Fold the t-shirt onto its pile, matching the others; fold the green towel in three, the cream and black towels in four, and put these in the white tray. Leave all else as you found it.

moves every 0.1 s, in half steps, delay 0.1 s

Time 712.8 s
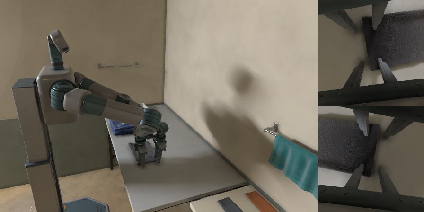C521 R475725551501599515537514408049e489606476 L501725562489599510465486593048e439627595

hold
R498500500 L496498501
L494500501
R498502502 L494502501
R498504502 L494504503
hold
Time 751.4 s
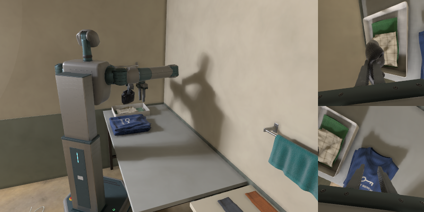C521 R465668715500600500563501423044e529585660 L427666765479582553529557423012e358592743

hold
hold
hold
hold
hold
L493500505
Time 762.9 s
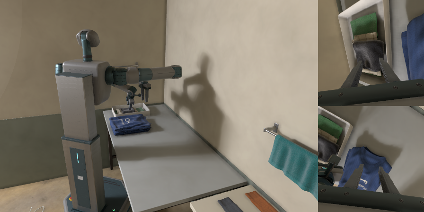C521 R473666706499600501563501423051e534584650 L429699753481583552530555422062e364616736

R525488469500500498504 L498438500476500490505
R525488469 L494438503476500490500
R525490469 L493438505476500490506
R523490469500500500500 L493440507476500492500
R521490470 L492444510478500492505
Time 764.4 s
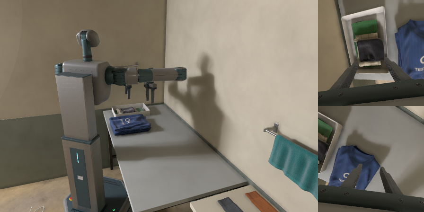C521 R485662692499600501563501423061e540583628 L425671758493598520535521409090e345600746

L496494501
hold
hold
hold
hold
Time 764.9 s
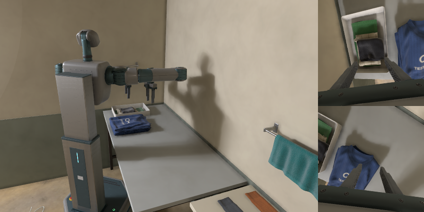C521 R485662692499600501563501423061e541583627 L425671758493598519535521408090e345600746

hold
hold
hold
hold
hold
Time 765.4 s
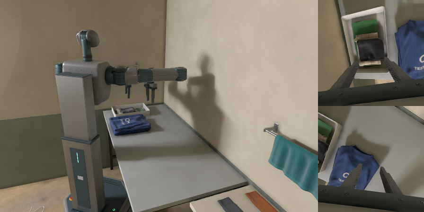C521 R485662692499600501563501423061e541583627 L425671758493598519535521409090e345600746

done
